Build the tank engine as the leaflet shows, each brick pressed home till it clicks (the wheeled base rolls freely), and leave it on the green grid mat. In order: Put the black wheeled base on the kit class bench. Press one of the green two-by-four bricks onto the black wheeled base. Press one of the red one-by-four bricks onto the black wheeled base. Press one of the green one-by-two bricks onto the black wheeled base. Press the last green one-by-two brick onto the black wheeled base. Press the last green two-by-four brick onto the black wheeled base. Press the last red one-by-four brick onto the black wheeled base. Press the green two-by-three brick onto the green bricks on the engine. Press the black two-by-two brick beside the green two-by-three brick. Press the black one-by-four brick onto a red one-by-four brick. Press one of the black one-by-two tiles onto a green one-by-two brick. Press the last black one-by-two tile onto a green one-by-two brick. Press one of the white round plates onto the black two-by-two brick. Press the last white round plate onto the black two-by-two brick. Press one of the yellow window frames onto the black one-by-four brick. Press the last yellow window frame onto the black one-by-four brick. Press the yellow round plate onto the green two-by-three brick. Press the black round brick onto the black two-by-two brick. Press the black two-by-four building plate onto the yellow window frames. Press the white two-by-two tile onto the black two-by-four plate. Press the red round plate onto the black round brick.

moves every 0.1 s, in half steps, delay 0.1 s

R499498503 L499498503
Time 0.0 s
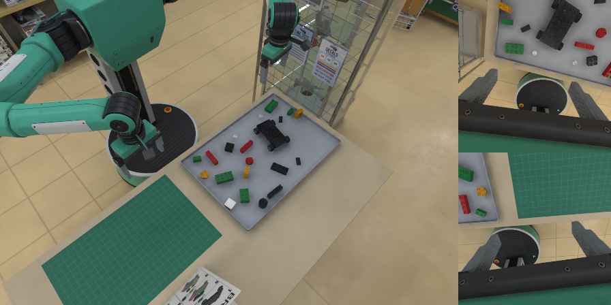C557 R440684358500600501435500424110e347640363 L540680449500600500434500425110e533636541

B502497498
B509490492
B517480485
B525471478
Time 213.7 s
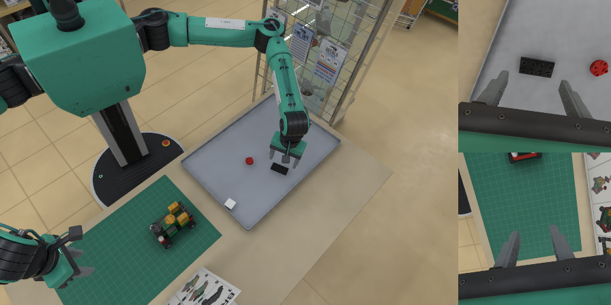C557 R411693290519597517568500427046e313633313 L551730387500600500411500545078e536661478

L494544500
L496548500e499514486
L496536501
L498518501500498500460
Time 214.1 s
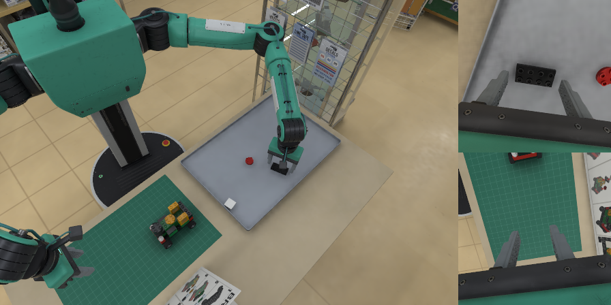C557 R411693290519597517568500427046e313633313 L550739387500600500411500545078e535664477

L498506501500498500460
L498500501500500500460
L498498501500500500490
L498496501500500500490
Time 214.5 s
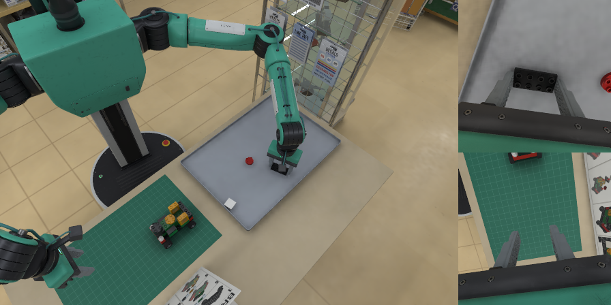C557 R411693290519597517568500427046e313633313 L550742387500600500410500544063e535665476

L498480501500500500490
L494456500500502500500
L472428487500506500500
L449410473500508500500
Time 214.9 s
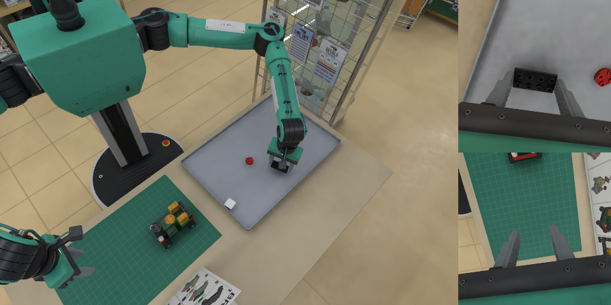C557 R412693290519597517568500427046e313633313 L548735386500600500411500545063e535664477

L423416457500510500500e499470460
L402434446500512500500e497472443
L391450440500514500500e493482432
L388462438500514500500e489492423
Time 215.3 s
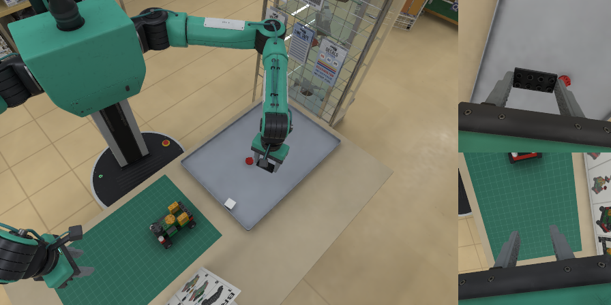C557 R411693290519597517568500427046e313633313 L530719376500600500415500552063e535657470

L387470437500514500500e484490414
L385478437500514500500e480494409
Re506496500 L385482437500516500500e473494408
L385486437501516502500e467494405
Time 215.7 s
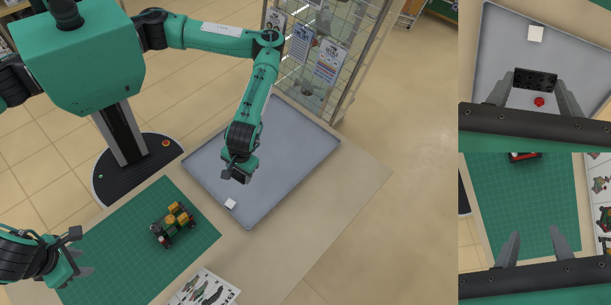C557 R411693290519597517568500427046e313633313 L506713361501600500421500561063e532655453

L385492437499514503500e460496402
L385494435498512501500
L388500438500512500500
L396504442498512501500
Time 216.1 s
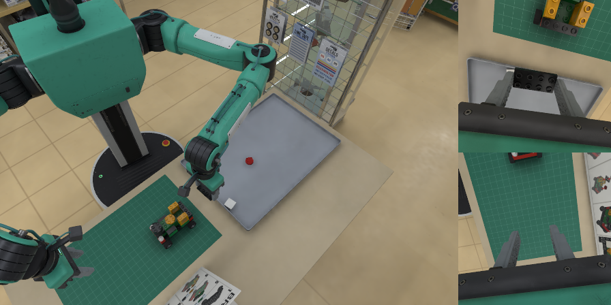C557 R411693290519597517568500427046e313633314 L481712346500600500428500569063e524654432

L413510454498508501500
L433512466498506501500
L456512476e470506462
L473514485500502500500e479504474
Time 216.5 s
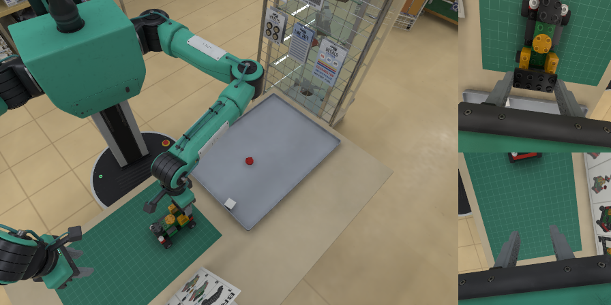C557 R411693290519597517568500427046e313633314 L463714336500600500432500574063e513656416

L485514495
L494512500
hold
hold
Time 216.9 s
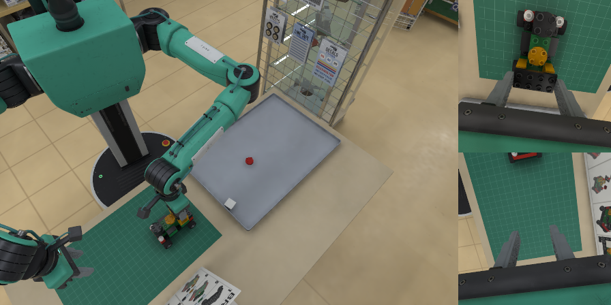C557 R411693290519597517568500427046e313632313 L460717335500600500433500574063e510657412

L501498504
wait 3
L503498503
L504498505
hold
hold
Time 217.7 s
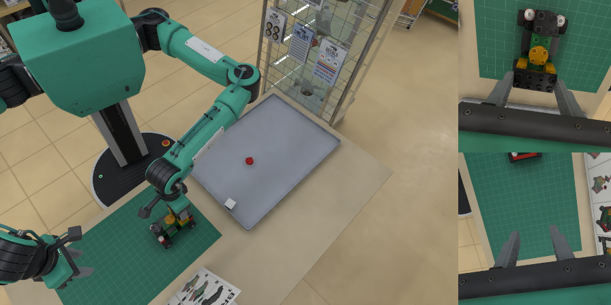C557 R411693290519597517568500427046e313632313 L461717335500600500433500574063e511657413

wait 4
L501504502
L501508502
L499508503
L499506503
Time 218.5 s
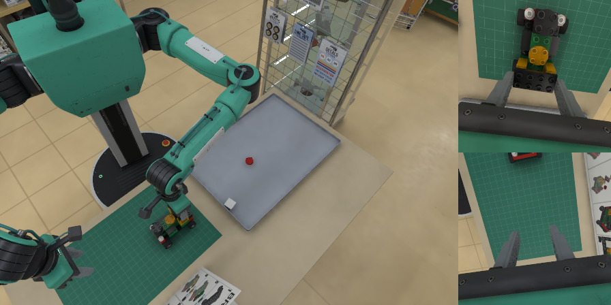C557 R411693290519597517568500427046e313632313 L461719335500600501433500574063e511658413

L501508504
L501508504
L501512504
L501516502
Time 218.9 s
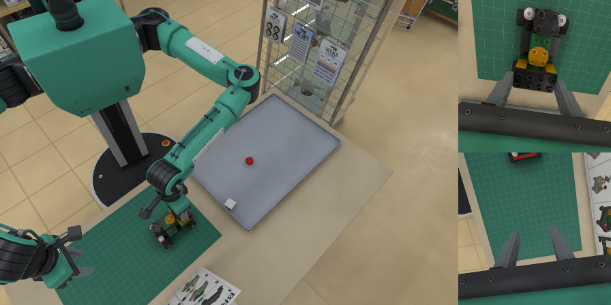C557 R411693290519597517568500427046e313632313 L461719335500600500433500574063e511658413

L501516502
hold
L501506504
L501500504500500500500
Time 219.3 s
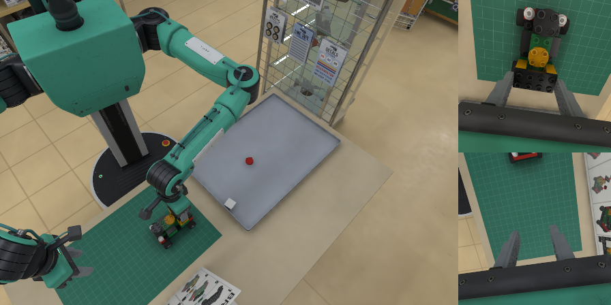C557 R411693290519597517568500427046e313632313 L461720335500600500433500574063e511659413

hold
hold
hold
hold
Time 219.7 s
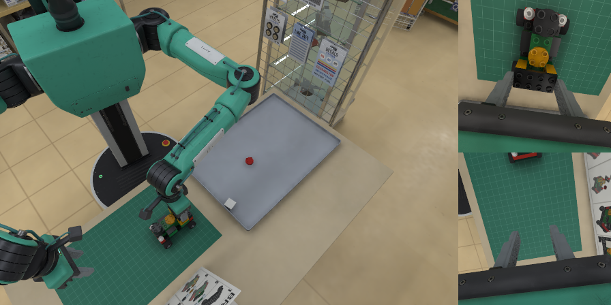C557 R411693290519597517568500427046e313632313 L461720335500600500433500574063e511659413

L501500502500500500513
hold
hold
hold
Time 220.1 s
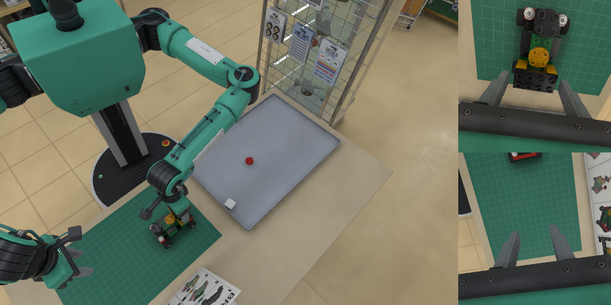C557 R411693290519597517568500427046e313632313 L461721335500600500433500574076e511659413

L501494504
L504478505
L514464508500498500500
Re506504498 L551460521500492500500e528478532
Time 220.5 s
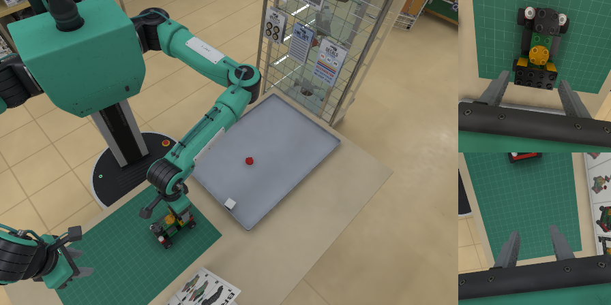C557 R411693290519597517568500427046e313632313 L461718335500600500433500574076e511658413

L592466537500488500500e547482559
Re507508497 L614486546500486500500e552494574
L621510547500484500500e549508575
L615536543500484500500e542520569
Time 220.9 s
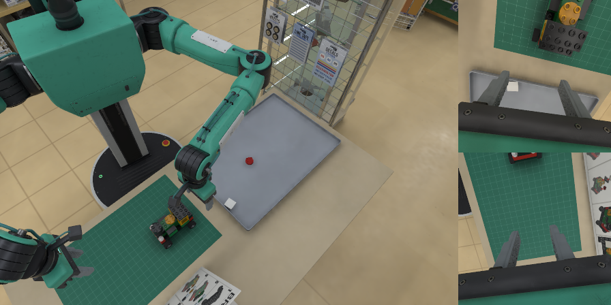C557 R411693290519597517568500427046e313632313 L482713343500600500426500567076e520654425

L603550537500484500470
L572564530500488500500
L541560516499492498500
L518544508
